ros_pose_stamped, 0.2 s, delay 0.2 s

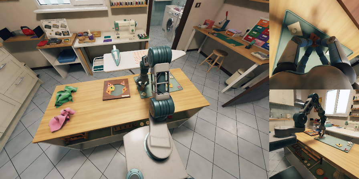R 591 -62 50, 0 0 -100, 98 -19 0, 22, tips 0 -21 157, 21 0 157, 0 21 157, -21 0 158. Base. Camera 14 147 752, 61 -13 -78, -21 -98 0
pose: {position: {x: 0.5908, y: -0.0617, z: 0.0501}, orientation: {x: 0.773, y: 0.635, z: 0.002, w: 0.000}}
gripper: {position: 0.0223}
thumb: {thumb_x: 0.0000, thumb_y: -0.0208, thumb_z: 0.1575}
index: {index_x: 0.0206, index_y: 0.0000, index_z: 0.1572}
middle: {middle_x: 0.0000, middle_y: 0.0205, middle_z: 0.1574}
ring: {ring_x: -0.0209, ring_y: 0.0000, ring_z: 0.1577}
base: {forward: 0.0000, left: 0.0000, turn_left: 0.000}

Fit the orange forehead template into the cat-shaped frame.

pose: {position: {x: 0.5911, y: -0.0632, z: 0.0334}, orientation: {x: 0.771, y: 0.637, z: 0.001, w: 0.002}}
gripper: {position: 0.0224}
thumb: {thumb_x: 0.0000, thumb_y: -0.0209, thumb_z: 0.1574}
index: {index_x: 0.0210, index_y: 0.0000, index_z: 0.1572}
middle: {middle_x: 0.0000, middle_y: 0.0211, middle_z: 0.1575}
ring: {ring_x: -0.0211, ring_y: 0.0000, ring_z: 0.1577}
base: {forward: 0.0001, left: 0.0000, turn_left: 0.000}
